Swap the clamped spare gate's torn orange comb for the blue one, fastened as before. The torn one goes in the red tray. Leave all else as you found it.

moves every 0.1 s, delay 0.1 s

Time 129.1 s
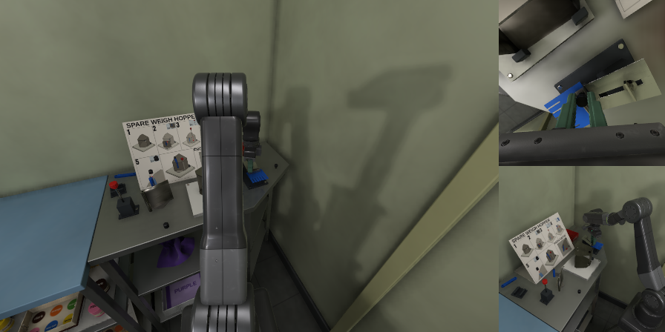C535 R503631426499600500521501598016e490528347

R501501500500560500500
R501501500500558499511
R501501500500548500500
R501501500500534500500
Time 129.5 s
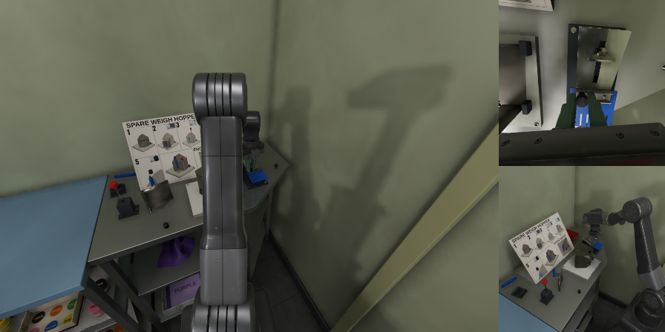C535 R503631426500600500588500548016e490528346

R501501500500519500500
hold
R500499499
hold
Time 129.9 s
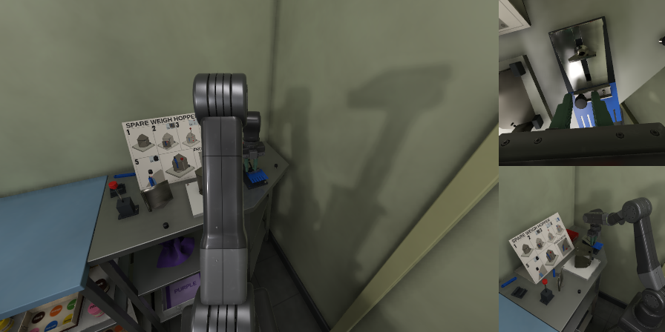C536 R503632425499600500597501525027e489529345

hold
hold
R500500499500488500500
R500500499500473500500
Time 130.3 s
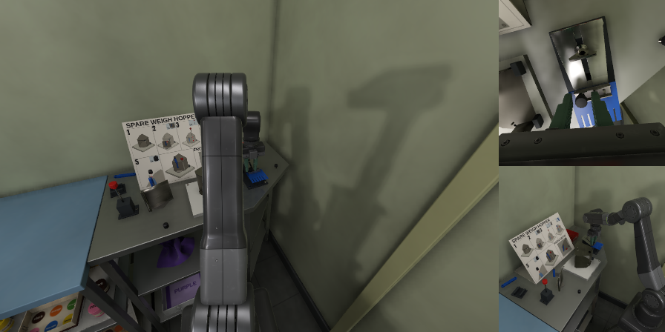C536 R503632425500600500596501527027e489529345

R500499499500458500500
R500499498501447500500
R499499498501442500500
R499499499500441500500
